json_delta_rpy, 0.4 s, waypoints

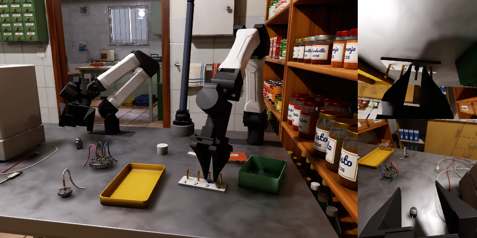R 287 -328 122, 90 28 -34, 36 -90 22, 75. L 438 175 22, 47 -15 -87, 32 95 0, 24. Camera 1107 246 342, -95 -22 -24, -23 97 0

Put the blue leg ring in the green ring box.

{"left": {"position": {"x": 2.3, "y": -1.8, "z": 0.0}, "rotation": {"roll": 0.2, "pitch": -0.6, "yaw": 0.0}, "grip": 0.09}}
